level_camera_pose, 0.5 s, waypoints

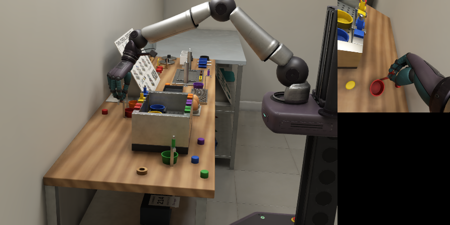R -168 502 1633, 0 100 0, -61 0 -79, 2, tips 15 38 124, 24 56 126, 6 54 125, -10 40 63, -21 39 57. Base. Camera 593, 1 33 95, 100 -3 0
R458625658500600500439500421002t500500500i500500500m500500500r500500500l500500500 B500500500

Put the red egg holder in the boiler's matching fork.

R459608656500600500437500422000t500508498i499496498m500497499r500500495l500500497
